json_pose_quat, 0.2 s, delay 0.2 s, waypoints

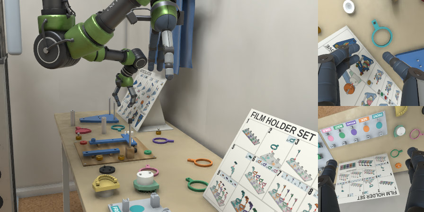R 301 -470 392, 0 1 -100, 14 99 1, 126, tips 0 -75 146, 12 74 147, -12 74 147. L 440 384 121, 1 -3 -100, -75 66 -3, 42, tips 0 31 146, 12 -29 147, -12 -29 147. Base. Camera 12 -1219 481, 35 91 -22, 94 -35 3
{"right": {"position": [0.301, -0.470, 0.392], "rotation": [0.003, -0.071, -0.997, -0.003], "gripper": 0.126, "thumb": [0.000, -0.075, 0.146], "index": [0.012, 0.074, 0.147], "middle": [-0.012, 0.074, 0.147]}, "left": {"position": [0.440, 0.384, 0.121], "rotation": [0.001, 0.412, -0.911, 0.015], "gripper": 0.042, "thumb": [0.000, 0.031, 0.146], "index": [0.012, -0.029, 0.147], "middle": [-0.012, -0.029, 0.147]}, "base": [0.000, 0.000, 0.000]}

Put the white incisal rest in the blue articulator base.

{"right": {"position": [0.301, -0.469, 0.392], "rotation": [-0.003, -0.069, -0.998, -0.002]}, "left": {"position": [0.439, 0.292, 0.083], "rotation": [-0.003, 0.242, -0.970, 0.024], "gripper": 0.043, "thumb": [0.000, 0.030, 0.145]}}
